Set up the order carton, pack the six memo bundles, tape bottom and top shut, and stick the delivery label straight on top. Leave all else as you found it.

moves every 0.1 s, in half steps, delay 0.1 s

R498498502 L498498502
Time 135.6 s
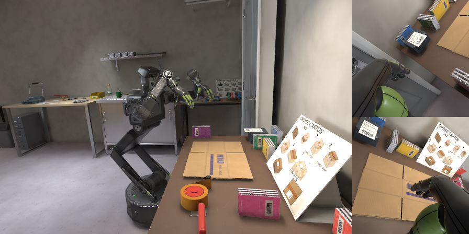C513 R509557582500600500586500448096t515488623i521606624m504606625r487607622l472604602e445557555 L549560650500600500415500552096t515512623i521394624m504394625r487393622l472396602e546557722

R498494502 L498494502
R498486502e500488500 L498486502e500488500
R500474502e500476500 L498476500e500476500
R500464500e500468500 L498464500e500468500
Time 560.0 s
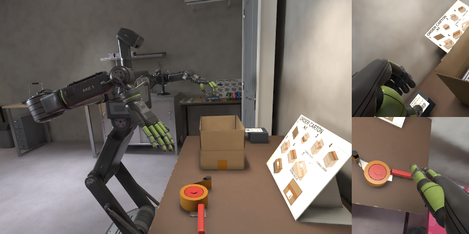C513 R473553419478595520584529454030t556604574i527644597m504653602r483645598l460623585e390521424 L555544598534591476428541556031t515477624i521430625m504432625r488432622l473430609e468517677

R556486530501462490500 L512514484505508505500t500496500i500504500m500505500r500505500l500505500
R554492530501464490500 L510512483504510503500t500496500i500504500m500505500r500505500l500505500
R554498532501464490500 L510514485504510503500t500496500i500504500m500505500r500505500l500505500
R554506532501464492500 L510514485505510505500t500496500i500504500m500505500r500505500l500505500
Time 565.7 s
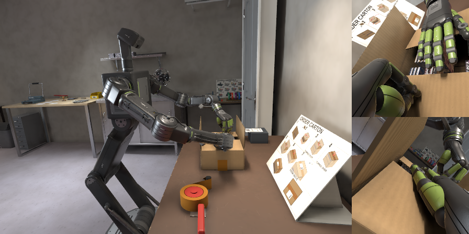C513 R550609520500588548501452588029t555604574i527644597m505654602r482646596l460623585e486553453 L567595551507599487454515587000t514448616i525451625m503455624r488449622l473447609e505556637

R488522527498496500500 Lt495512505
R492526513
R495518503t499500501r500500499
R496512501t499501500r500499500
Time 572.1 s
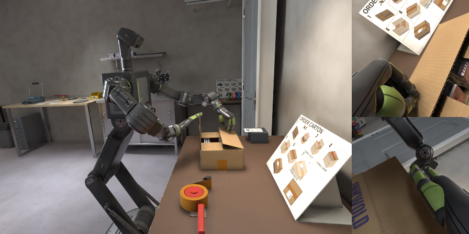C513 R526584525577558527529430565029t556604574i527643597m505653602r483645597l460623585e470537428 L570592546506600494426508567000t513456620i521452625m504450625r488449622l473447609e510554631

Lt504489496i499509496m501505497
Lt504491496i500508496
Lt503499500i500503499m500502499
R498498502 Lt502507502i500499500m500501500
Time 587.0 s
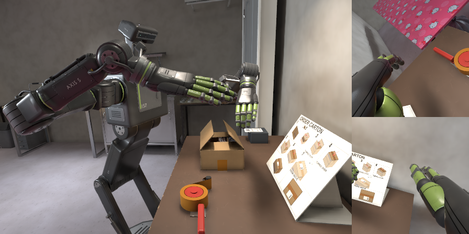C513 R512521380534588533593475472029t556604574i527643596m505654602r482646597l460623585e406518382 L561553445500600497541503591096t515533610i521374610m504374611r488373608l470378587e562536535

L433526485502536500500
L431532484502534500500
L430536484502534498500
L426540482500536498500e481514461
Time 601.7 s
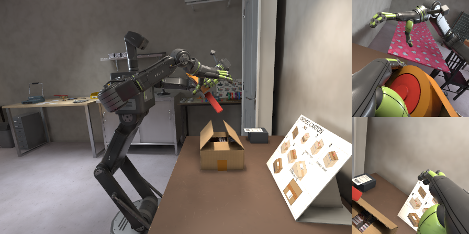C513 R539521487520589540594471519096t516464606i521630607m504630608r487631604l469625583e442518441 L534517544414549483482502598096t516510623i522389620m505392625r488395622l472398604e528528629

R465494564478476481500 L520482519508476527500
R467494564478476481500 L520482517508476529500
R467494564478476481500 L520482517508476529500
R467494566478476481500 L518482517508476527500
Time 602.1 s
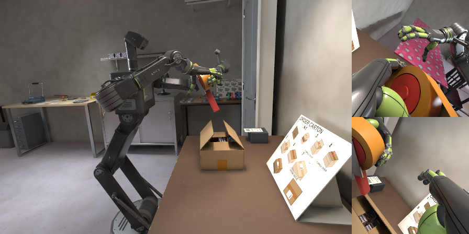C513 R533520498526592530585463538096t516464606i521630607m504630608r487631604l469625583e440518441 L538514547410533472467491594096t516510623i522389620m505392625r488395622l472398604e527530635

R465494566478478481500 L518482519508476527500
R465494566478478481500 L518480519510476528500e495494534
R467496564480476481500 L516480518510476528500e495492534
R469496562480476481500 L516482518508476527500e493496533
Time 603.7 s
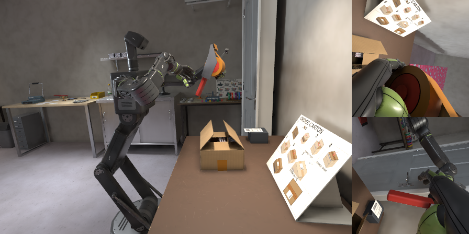C513 R520519546568573506510483598096t516464606i521630607m504630608r487631604l469625583e471515452 L557497558452481414450426545096t516509623i522389620m505392625r488394622l472398604e521521663

R502500543479476479500 L507484511507484521500
R502498541478476481500
R500500528486484488500
L498498498
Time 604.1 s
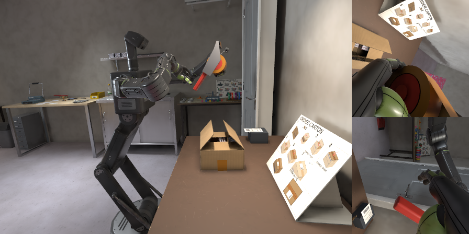C513 R522519555578563507491500600096t516464606i521630607m504630608r487631604l469625583e481513458 L560494560465479409456417535096t516509623i522389620m505392625r488394622l472398604e519516666

R498498500
hold
hold
hold
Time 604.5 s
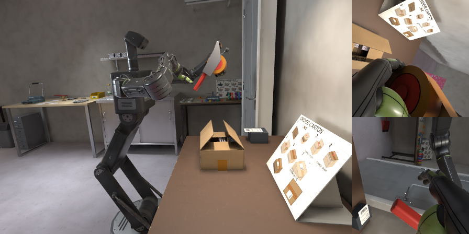C513 R522519557579561507489502599096t516464606i521630607m504630608r487631604l469625583e482512460 L560495560465479409456417535096t516509623i522389620m505392625r488394622l472398604e519516666

hold
L496496499
hold
R496498499500500498500
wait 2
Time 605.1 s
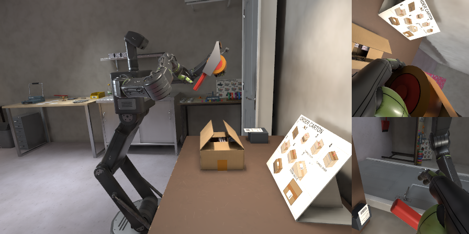C513 R522519557579561508489502599096t516464606i521630607m504630608r487631604l469625583e482513459 L560494560465479409456417536096t516509623i522389620m505392625r488394622l472398604e519516666

R522508531498500502500
R549518557 L496498499
R558526548498502502500
R554530522498502502500
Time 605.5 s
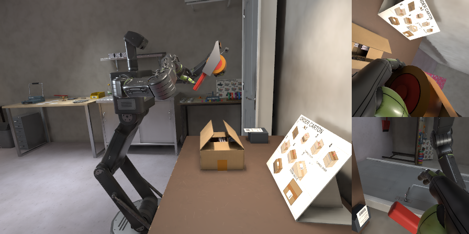C513 R527521562578562507489503599096t516464606i521630607m504630608r487631604l469625583e488513465 L560494559465479409456417535096t516509623i522389620m505392625r488394622l472398604e519516666

R547530494
R541530479
R533524480
R524518489
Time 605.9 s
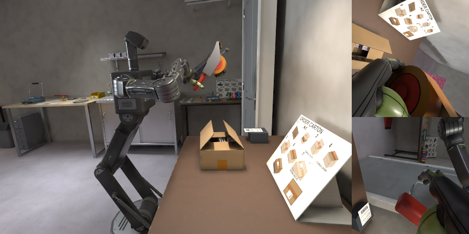C513 R539528564578563506490504599096t516464606i521630607m504630608r487631604l469625583e490518468 L560495560465479409456417536096t516509623i522389620m505392625r488394622l472398604e519517666

R519514495
R516514498
R508508499
R500500500
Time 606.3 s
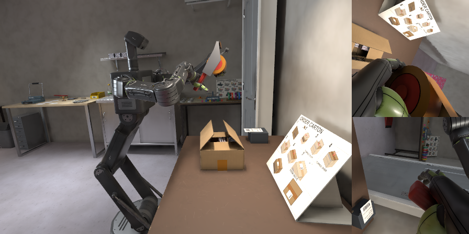C513 R544532562578563506490504599096t516464606i521630607m504630608r487631604l469625583e490521467 L560495560465479409456417535096t516509623i522389620m505392625r488394622l472398604e519517666

Lt498470501m501523501r502511503l499498499
hold
Ri502494506m500495507r498495507l494495505 Lr502510502l500501500
Ri501494506r499495507l497493509
Ri501487508m500488507r499483509l499495506
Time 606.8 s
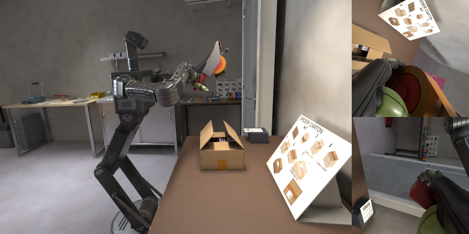C513 R544533562578562506490504599096t516464606i522628609m504629611r486629608l466622586e490521467 L560495560465479409456418536096t516509623i522389620m504391625r488394622l472398603e519517666

Ri501483508m499485506r499482508l501495505
Ri503489507m497490507r496482507l499486511
Ri504482506m499482504r496481505l494485511
Ri503481505m501482503r498481504l495484510
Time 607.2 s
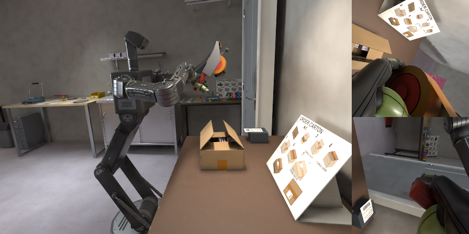C513 R544533562578562506490504599096t516464606i524612619m502615620r483609618l465611597e490521467 L560495560465479409456418536096t516509623i522389620m504391625r488394622l472399604e519517666

Ri502481504m502481502r500481502l496483508
Ri500481502m502482500r502482500l499483506
Ri499481500m501482498r502482499l502484505
Ri498482499m501482497r503482498l503484503
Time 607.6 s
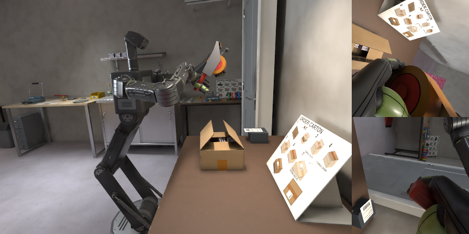C513 R544533562578562506490504599096t515464606i527587624m504590621r483584620l461590607e490521467 L560495560465479409456418536096t516509623i522389620m504391625r488394622l472399604e519517666

Ri497482497m500483496r503483496l504484502
Ri497483496m500484495r502483495l505484501
R498498500500500500500i496492501m500491503r502492502l509489500
Ri498492501m499491502r501491501l507488499
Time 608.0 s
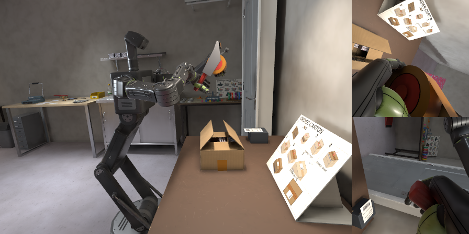C513 R544533562578562506490504599088t516464606i523564620m504569616r486563616l466571610e490521467 L560495560465479409456418536096t516509623i522389620m505391625r488394622l472399604e519517666

Ri498484493m500486492r502485492l506486497
Ri499483493m501485492r502484492l504486497
Ri499484492m501486491r502485491
Ri499486490m501488490r502487489
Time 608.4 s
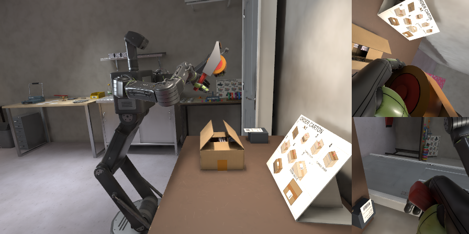C513 R544533562578562505490504599074t516464606i521550616m504555612r488549611l473557607e490521468 L560495560465479409456418536096t516509623i522389620m505391625r488394622l472399603e519517666

Ri498486489m500488489r502488489
Ri498488489m500489488r502489488
Ri499493491m500491488r501490487
Ri500495492m500492487r501491487
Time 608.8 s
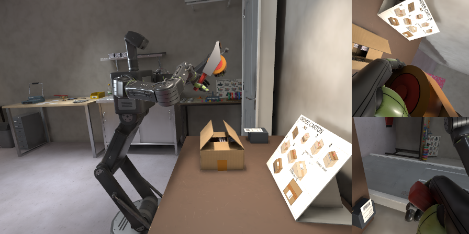C513 R544533562578562505490505599057t516464606i519533604m505539599r491532597l474553607e490521468 L560495560466479409456418536096t516509623i522389620m505391625r488394622l472399604e519517666

Ri500496492m500493487r501492486
Ri500497492m500494487r501496489
Ri500498493m500496488r500499492
Ri500501496m501501494r499503498l504492495
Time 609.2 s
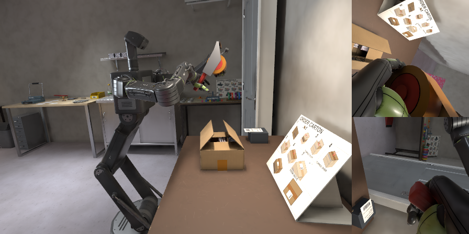C513 R544533562578562505490504599051t516464606i519528595m505531584r492524582l474553607e490521468 L560495560466479409456418536096t516509623i522389620m505391625r488394622l472399604e519517666

Ri500502496m500501493r500501494l506487493
Ri500503498m500502495r500501494
Ri500502497m500502494r500501493
Ri500501495m500503495r500502495
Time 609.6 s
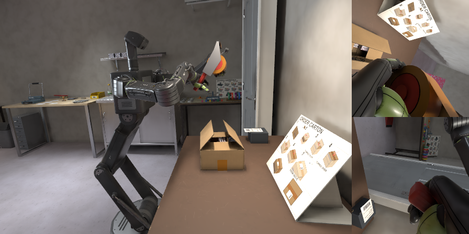C513 R544533562578562505490504599052t516464606i519530589m505531574r492525575l479542601e490521468 L560495560466479409456418536096t516509623i521389620m505391625r488394622l472399604e519517666

Ri500500494m500503496r500502495
Ri500500494m500503496r500503495
Ri500501494m500504496r499503496
Ri500501495m500504496r499503496
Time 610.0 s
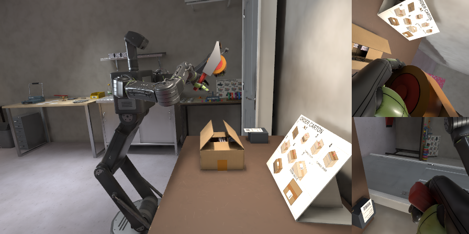C513 R544533562578562505490505599054t516464606i519531582m505536568r492529568l480540600e490521468 L560495560466479409456418536096t516509623i521389620m505391625r488394622l472399604e519517666

Ri500502495m500504496r499503496
Ri500502495r500503496
Ri501502496m500504496r500504496
Ri501502496m500503496
Ri501503496m500503496r500504496l501498496 L496494499500500500500
Ri500503496m500503495l503494494
Ri500503496r500503495
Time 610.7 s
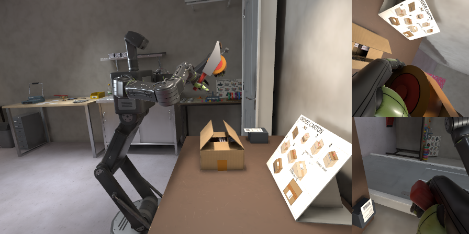C513 R544533562578562505490505599057t516464606i520534572m505538566r491533563l480540600e490521468 L560495560466479408456417535096t516509623i521389620m504391625r488394622l472399604e519517666

Ri500503496 L498496502
Ri500503496r499503494
Ri500503496
Ri500503496
hold
R496500497i501503497m500503498r500504497
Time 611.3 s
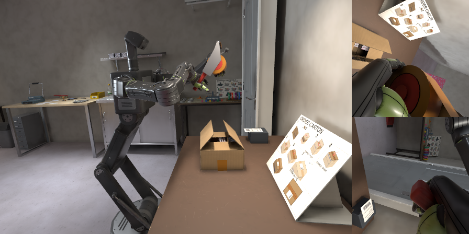C513 R545533562578562505489505599060t516464606i520540566m505538565r491533562l481535594e490521468 L560495560466479408456417535096t516509623i521389620m504391625r487394622l472399604e519517666

Rm500504498
Ri502503497
Ri502503496m500504497r500503496
Rr499503495
Ri500503495m500503496r499503494 Lt499477503i498524507m501518502r502507502l500501501
Lt499493501i499508503m501506501r501502501l500500501
Lt500501500i500499500m500499500r500499500l500499499
Lt500502500i500499499m500497498r500497499l500497498
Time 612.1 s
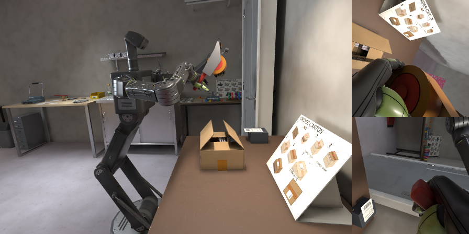C513 R545533562578562505489506599061t516464606i521541565m506539565r491534562l481535594e490521468 L560495560466479408456417535096t517510623i521386620m504391625r487393622l472399604e519516666

Lt500505499i500498498m500496497r501496498l500496498
Lt500513494i500489490m500486489r501487491l498481485
Lt502526481i500486487m500482484r501475480l497476478
Lt501523483i500485486m500484484r502478480l498481481
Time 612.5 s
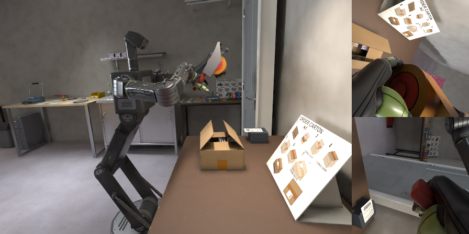C513 R544533562578562505489505599061t516464606i521541565m506539565r491534562l482535594e490521467 L560494560466479409456417536096t517516622i521381616m504384621r487386618l472394601e519517666

Ri500502498m500502498r499504496 Lt498512489i500494495m500491491r501487487l499493493
Ri499503497m499503497 Lt496501497i500500501m500498499r500499499l499497497
Ri499504497m499504496r499503496 Lt495499500r499503504
Ri499503496r499503495 Lt499499500
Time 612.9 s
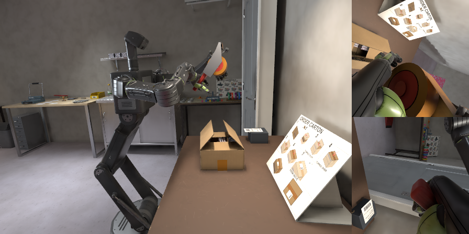C513 R544533562577563506490504599061t516464606i520541565m506539565r491534563l482535594e490522467 L560494560466479408456417536096t515537607i521369606m504368607r488367601l469376585e519516666

Rr499502494 Lm500501501l500499499
Ri501502495m499503495r499502493
hold
Ri501501498m500501498r500504496l500501497
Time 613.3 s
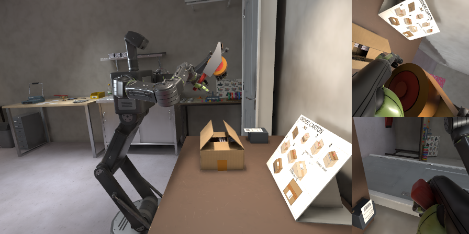C513 R544533562578563506490504599061t516464606i520541565m505539565r490533562l482535594e490522467 L560494560466479408456417536096t515536607i521370607m504369608r487369604l469375584e519516666

Ri501503497m501503498r500504497l502497494
Rm501504497
hold
Ri500503496r499503495l501498497
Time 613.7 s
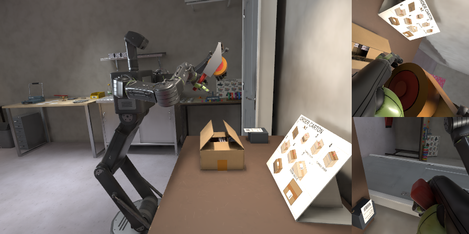C513 R544533562578563506490504599062t516464606i521541565m506540566r491534563l483533589e490522467 L560494560466479408456417535096t515536607i521370607m504370608r487369604l469375583e519516666

Ri499503495m500503495r499502494
Rm499503495r498502493l501499497 L496498499
hold
hold
hold
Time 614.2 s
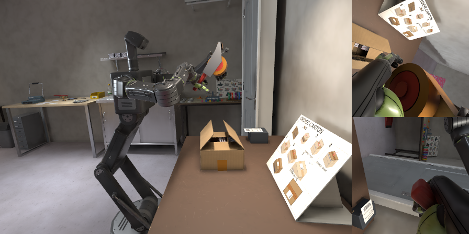C513 R544533562578563506490504599061t516464606i520541565m506539565r490533562l482532587e490522467 L560494560466479409456417536096t515536607i521370607m504370608r487369604l469375583e519517666

hold
hold
R496492499
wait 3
L510506532
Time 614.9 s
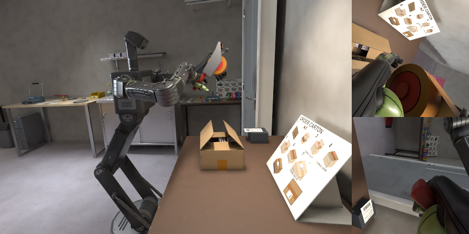C513 R544533562578563506490504599061t516464606i520541565m505539565r490533562l482532587e490521467 L560494560466479408456417535096t515536607i521370607m504370608r487369604l469375583e519517666

L521512564
L525514578
L525514578
L526514576
